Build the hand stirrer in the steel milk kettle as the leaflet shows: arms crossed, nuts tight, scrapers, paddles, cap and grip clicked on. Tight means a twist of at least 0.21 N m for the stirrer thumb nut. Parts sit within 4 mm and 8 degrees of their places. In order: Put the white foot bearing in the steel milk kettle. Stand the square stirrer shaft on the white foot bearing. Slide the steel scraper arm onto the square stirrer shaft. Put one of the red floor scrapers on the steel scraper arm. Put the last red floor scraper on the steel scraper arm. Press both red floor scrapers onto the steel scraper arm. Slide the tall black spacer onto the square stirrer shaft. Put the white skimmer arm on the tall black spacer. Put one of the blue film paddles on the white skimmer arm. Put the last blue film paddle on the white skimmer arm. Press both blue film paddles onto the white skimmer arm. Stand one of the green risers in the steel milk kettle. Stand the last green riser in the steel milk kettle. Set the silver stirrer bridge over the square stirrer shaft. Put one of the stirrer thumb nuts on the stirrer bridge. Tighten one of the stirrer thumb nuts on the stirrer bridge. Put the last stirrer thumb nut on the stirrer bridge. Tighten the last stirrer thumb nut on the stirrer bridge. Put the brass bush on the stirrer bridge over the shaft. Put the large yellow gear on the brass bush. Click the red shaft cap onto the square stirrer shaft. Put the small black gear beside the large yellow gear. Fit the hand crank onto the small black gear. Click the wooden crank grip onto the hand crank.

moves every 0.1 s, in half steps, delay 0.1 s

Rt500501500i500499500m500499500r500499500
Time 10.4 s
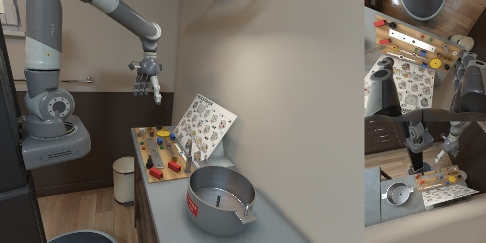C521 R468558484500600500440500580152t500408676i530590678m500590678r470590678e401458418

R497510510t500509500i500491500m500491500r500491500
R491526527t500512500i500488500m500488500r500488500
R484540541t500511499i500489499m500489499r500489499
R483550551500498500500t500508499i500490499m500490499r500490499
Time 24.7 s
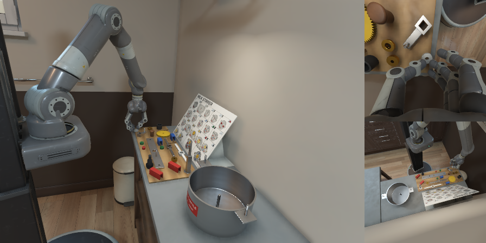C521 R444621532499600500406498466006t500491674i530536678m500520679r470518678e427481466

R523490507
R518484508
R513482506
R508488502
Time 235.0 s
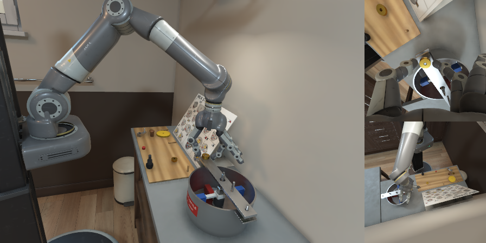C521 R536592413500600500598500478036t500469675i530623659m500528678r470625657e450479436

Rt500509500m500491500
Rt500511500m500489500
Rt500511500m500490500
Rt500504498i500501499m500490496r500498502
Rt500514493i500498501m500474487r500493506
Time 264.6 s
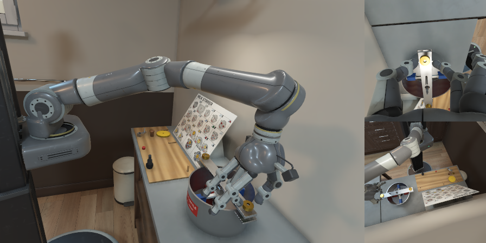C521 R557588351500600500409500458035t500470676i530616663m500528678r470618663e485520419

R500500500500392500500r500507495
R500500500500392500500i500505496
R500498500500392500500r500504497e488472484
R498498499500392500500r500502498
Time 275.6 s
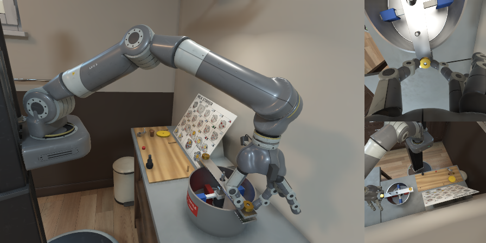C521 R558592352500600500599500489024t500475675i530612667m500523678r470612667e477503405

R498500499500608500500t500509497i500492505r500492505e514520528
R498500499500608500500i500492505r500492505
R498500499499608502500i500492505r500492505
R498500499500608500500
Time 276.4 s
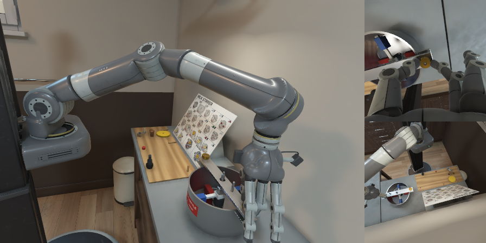C521 R558592351500600500479500402024t500475675i530599675m500522678r470599675e483514415

R498500499500608500500
R498500499500608500500
R498500499500608500500e513540517
R498500499500608500500
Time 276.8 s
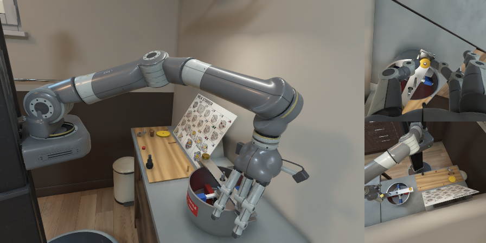C521 R558592351501600500413501450024t500475675i530599675m500522678r470599675e485521419

R500500500500608500500
R500500500500610500500
R500500500500610500500e512542508
R500500500500604500500
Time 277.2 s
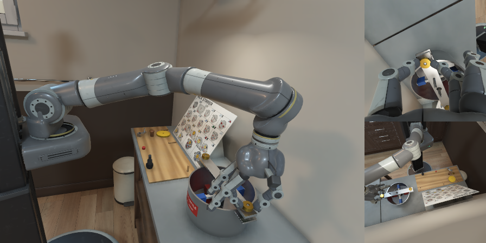C521 R558592351501600500402501522024t500475675i530599675m500522678r470599675e487527421

R500500500500580500500
R498498499502554501500
R500500500500528500500
R500500500
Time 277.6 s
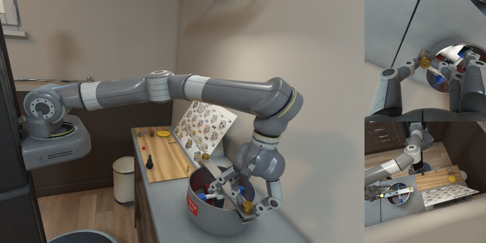C521 R557592351500600500428500570024t500475675i530599675m500523678r470599675e489534422

hold
hold
Rt500505499m500492498
Rt500499500m500499500
Rt500498500m500501500
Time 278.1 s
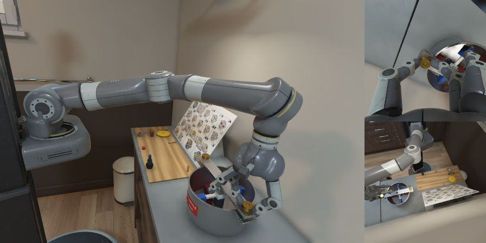C521 R557592351500600499428501570025t500475676i530599675m500523678r470599675e489534422

Rt500497500m500502500
Rt500497500m500503500
Rt500497500m500503500
Rt500499500i500503498m500503500r500503498
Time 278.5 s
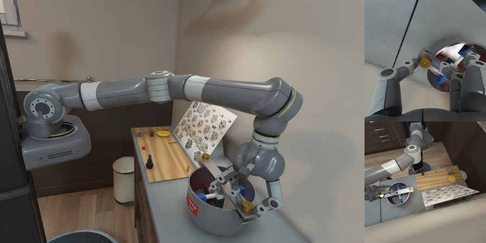C521 R558592352500600499428501570032t500471676i530599675m500526679r470599675e489534422

Rt500499500i500514492r500514491
Rt500499500i500519487r500515490
Ri500517488r500516489
Ri500510492r500513490
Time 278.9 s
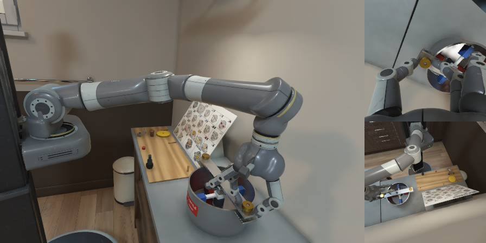C521 R558592352500600499428501570035t500470676i530613667m500528679r470612667e489534422

Ri500509493m500500499r500510492
hold
Ri500504496r500504497
Ri500504496
R500500500500496500500i500504496
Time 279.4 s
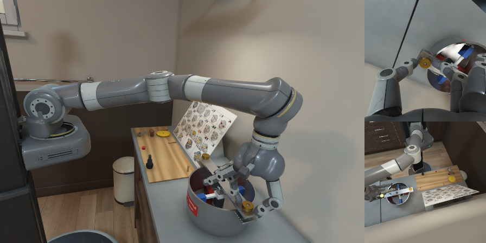C521 R558592351500600499428501570035t500470676i530621660m500528678r470625657e489534422

R500500500500492500500i500503497
R500500500500482500500
R500500500502466501500
R500500500500464500500i500503497
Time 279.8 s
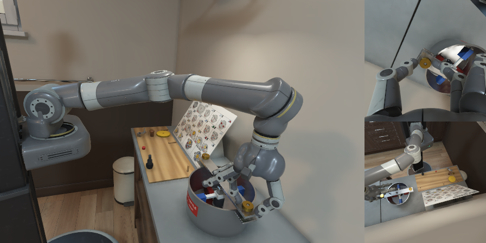C521 R558592351500600499423501564035t500470676i530620661m500528678r470625657e489533422

R498500499500476500500
R499500504500476500500i500503497e499498504
R500500500500466500500i500503497
R500500500500468500500i500506494
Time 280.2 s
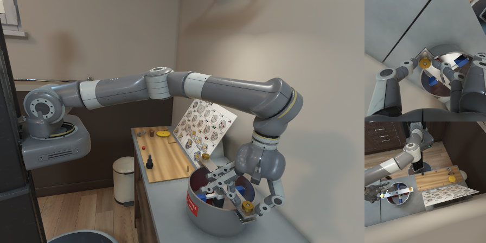C521 R557592352500600500409500541035t500470676i530618663m500528678r470625657e488531422

hold
hold
R500500500500500500500
hold
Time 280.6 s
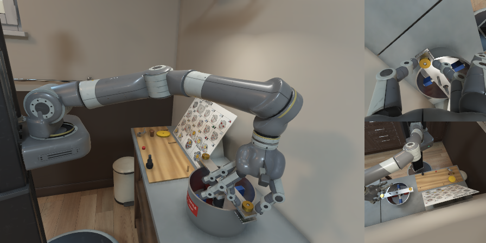C521 R558592352500600500405500531035t500470676i530619662m500528678r470625657e488530421

hold
Rt500508500m500492500
Rt500502499m500497499
Rt500511497i500503497m500484495r500497503
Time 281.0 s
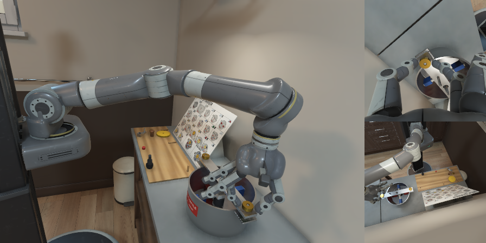C521 R558592351500600500405500531028t500473676i530619662m500524678r470625657e488530421

Rt500504499i500505495m500494499r500499500
Rt500514496i500503498m500479493r500497503
Rt500524491i500499500m500465484r500494505
R500500500500504500500t500527488i500495503m500461479r500492506
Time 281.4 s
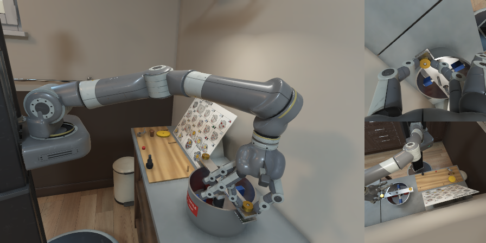C521 R557592351500600500405500531024t500475675i530619662m500522677r470621660e488530421

R500500500500512500500t500527488i500492506m500460480r500492506
R499498502500522500500i500492505r500492506
R500498500500532500500i500492505r500492505
R500498500500540500500i500492505m500461480r500492505
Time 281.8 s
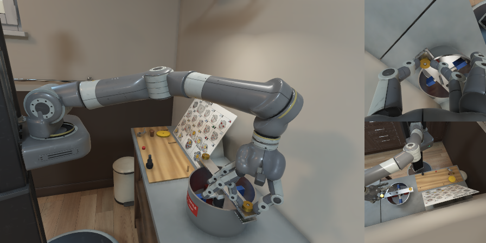C521 R558592351500600500411500546022t500476675i530608669m500521677r470611668e488531421

R500498500500542500500i500492505r500492505
R500498500500538500500i500492505r500492505
R500498500500528500500i500493504r500492505
R500498500500516500500
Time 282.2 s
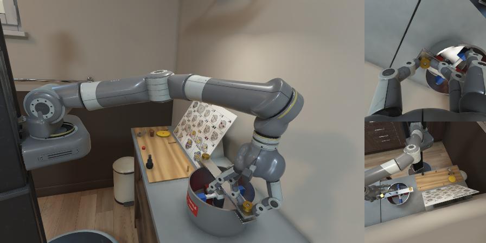C521 R558592351500600500427500568022t500476675i530600674m500521677r470601674e489534421

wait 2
Rt500520492m500470486
Rt500507498m500489497
Rt500499500m500501500r500501500
Rt500498500m500502500
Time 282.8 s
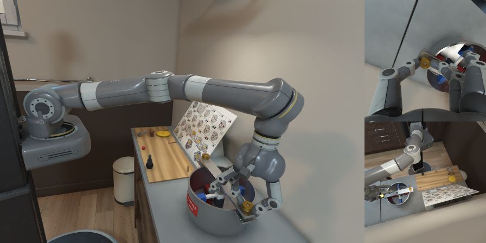C521 R558592351500600500428500569024t500475675i530598675m500523678r470599675e489534421

Rt500497500m500502500
R500500500498502499500t500497500m500502500r500499500
hold
Rt500499500
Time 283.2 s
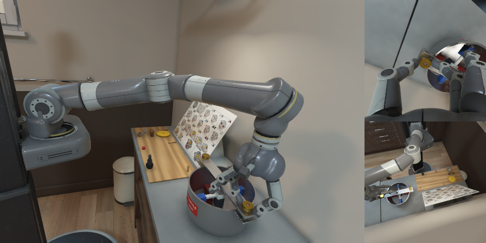C521 R558592351500600499429500570030t500472675i530598675m500525678r470598676e489534422

Ri500509495m500502500r500509495
Rt500499500i500516490r500515491
Rt500498500i500520487m500502500r500519487
Ri500515489r500516488
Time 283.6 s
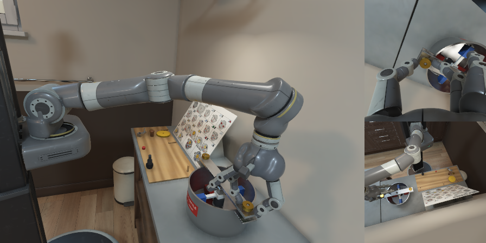C521 R558592351500600499429500570033t500471675i530609669m500527678r470609669e489534422

Ri500511491r500511491
R499496502i500507494m500501500r500507494
R499478502i500505496
R497456503t500499500r500503498
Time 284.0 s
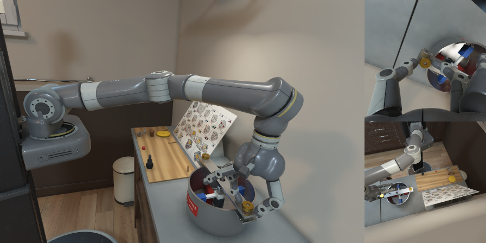C521 R558590352500600499429500570035t500470675i530624658m500528678r470623658e489533422

R491436514e492468506
R483428532e485462527
R467436563500492500500e478456562
R452454590502482501500
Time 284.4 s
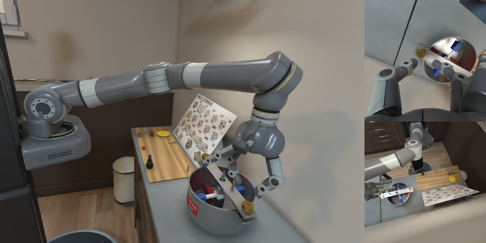C521 R554576359501600499427501568036t500469675i530624657m500529678r470625657e485525429

R445478604501464503500
R444498606499446502500
R450508595499432502500
R454512584499426504500
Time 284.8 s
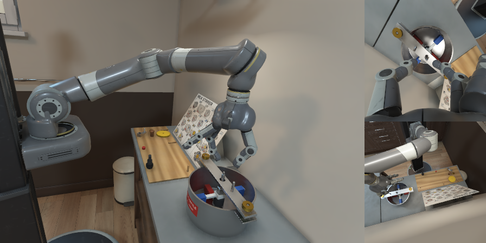C521 R544574379502600500410502543036t500469675i530625657m500529678r470625657e477517448

R459514575501424504500
R463516574501422503500e443460547
R462516572499422502500
R462514572499424502500
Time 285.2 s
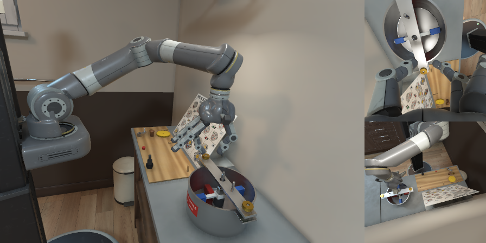C521 R534577398501600500402501478036t500469675i530625657m500529678r470625657e460505464

R463512570499426502500
R463514570499426502500
R463514570499424502500
R463514570499424502500
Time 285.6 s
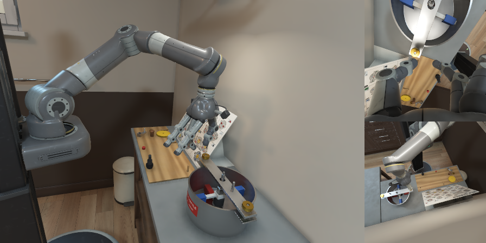C521 R527580411501600500426500433036t500469675i530625657m500529678r470625657e449498469

R463514570502426501500
R464514570502426501500e442464502
R463512568499424502500
R463514570499424502500
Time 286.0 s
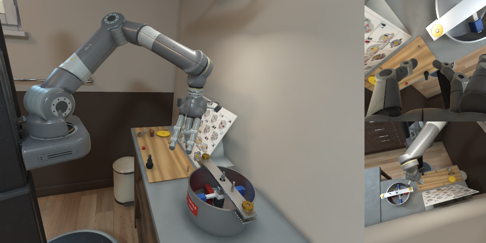C521 R518583429500600500483500401036t500469675i530624657m500529678r470625657e432486470

R464514570500426500500
R463514570500426500500
R463514570500426500500
R463514570500424500500
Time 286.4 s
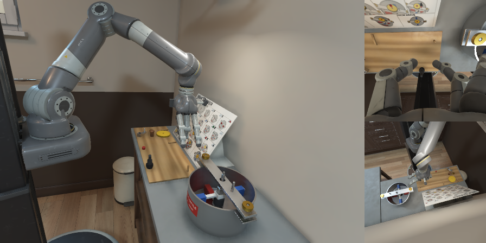C521 R510587445501600500541500409036t500469675i530624657m500529678r470625657e421479466

R463514570499424502500
R463512568499426502500
R463514570502426501500e478482484
R463514570502426501500
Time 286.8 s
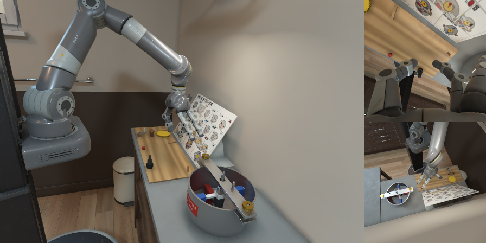C521 R502590460500600500585500447036t500469675i530624657m500529678r470625657e415474462

R463514570500424500500
R464514570500424500500
R465514569500426500500
R463514568502426501500
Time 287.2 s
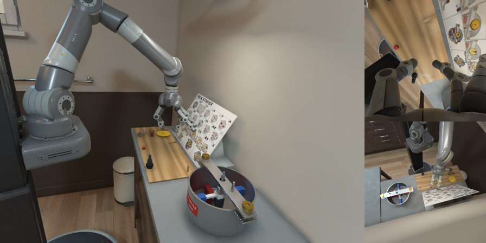C521 R494593476500600499600500503036t500469675i530624657m500529678r470625657e412471459

R463512570502426501500
R463512570500426500500
R462516572500424500500e496506511
R460518577499426502500
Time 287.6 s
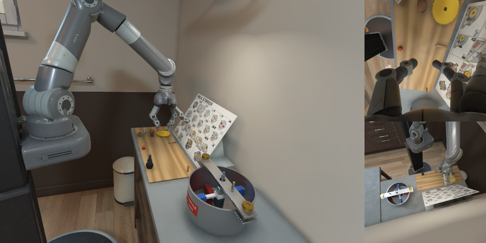C521 R487596490501600500586500552036t500469675i530624657m500529678r470625657e411471458

R454520588500430500500
R448522597502438501500
R444528602502456501500
R446536600502474501500
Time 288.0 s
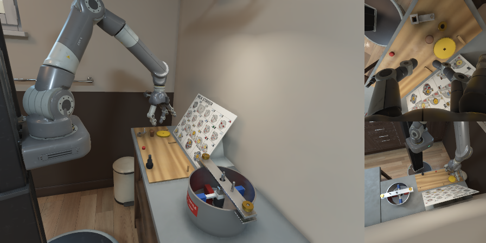C521 R475601513500600499547500588036t500469675i530624657m500529678r470625657e410475465

R451544591e485538554
R461550576502498501500
R475550544
R491544516
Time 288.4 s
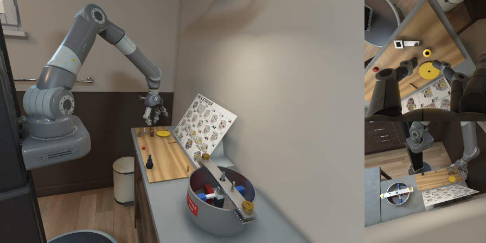C521 R466612529500600499542501591036t500469675i530624657m500529678r470625657e408483476

R501524503
hold
R500500500
hold
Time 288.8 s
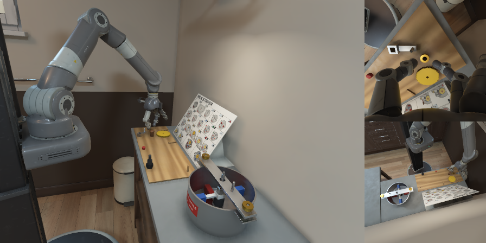C521 R466615530500600500542500591036t500469675i530624657m500529678r470625657e409485478

hold
hold
R500516500t500501500m500498500
R500532500t500504499i500496503m500493498r500498502
R502536501t500501500i500499500m500498500r500499500
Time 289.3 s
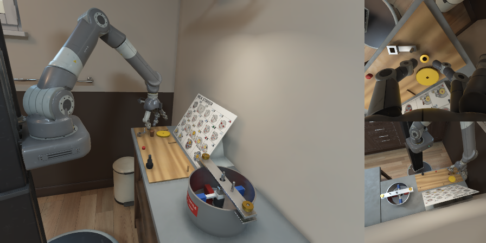C521 R466618530500600500543500590035t500469675i530624657m500528678r470625657e410486479

R503528499t500505499i500497502m500494498r500498502
R501516498t500500501i500503498m500503501r500501499
Rr500504496
Rt500498501r500503497
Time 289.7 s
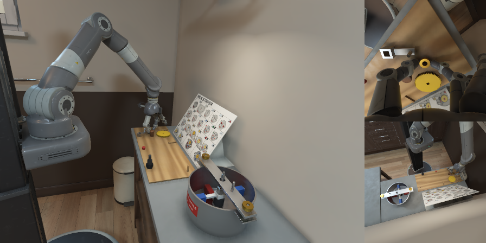C521 R467623530500600500543500590029t500472675i530624658m500525677r470622659e411488481

Rr500503497
Rt500503500m500497500r500503497
Rt500511500m500489500r500503497
Rt500505500m500496500
Rt500504499i500499501m500496499r500502498
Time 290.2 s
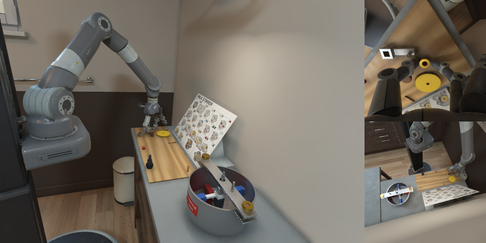C521 R466623530500600500543500590024t500475676i530625657m500522678r470621660e411488481

Rt500505498i500496504m500491496r500499501
Rt500508497i500491507m500486495r500495504
Ri500491507r500493506
Rt500510497i500492506m500486496r500492506
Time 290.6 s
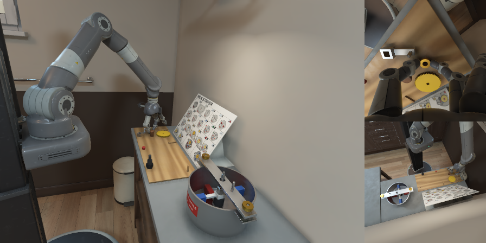C521 R466623530500600500543500590022t500476676i530618663m500521677r470617663e411488481

Ri500492506r500493505
Ri500492505
Ri500492505r500499501
R500496500t500509497i500492505
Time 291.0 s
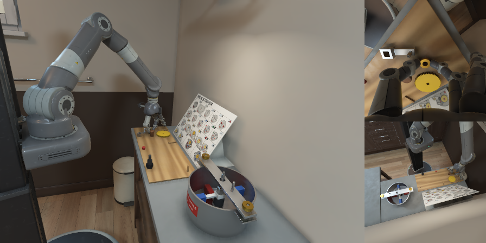C521 R466623530500600500543500590022t500476676i530608669m500521678r470607671e411488481

R501478498i500492505m500486495
R501454496
R509430484
R519416468
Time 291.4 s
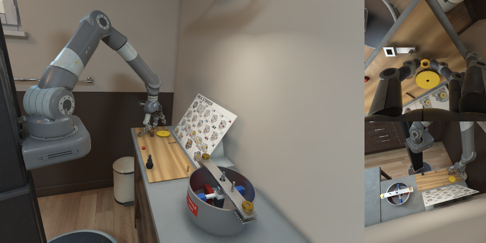C521 R466616529500600500543500591022t500476676i530600674m500522678r470608670e409483476

R534416442498504499500e494456448
R546426418498508499500e499458445
R552444405499512502500e510462444
R559458397499516502500
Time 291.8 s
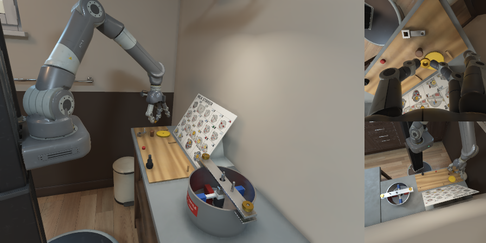C521 R474598515501600501546499589022t500476676i530599675m500522678r470608670e409473463

R561468391498518499500
R561476389498520499500
R561480389498522499500
R562482392499524502500
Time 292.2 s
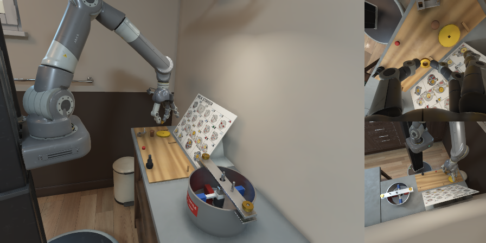C521 R487592491501600501559499581022t500476676i530599675m500522678r470608670e414468452

R561482391500522500500e521496475
R561482391498522499500
R560482393498522499500
R562482392498522499500
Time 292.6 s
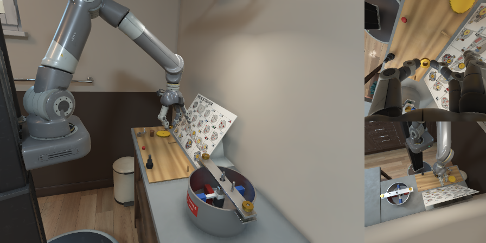C521 R500588467500600501572499570022t500476676i530599675m500522678r470608670e419467447

R563482390500522500500
R561482391500522500500
R561482391499522497500e540510492
R561482391499522497500e544514495
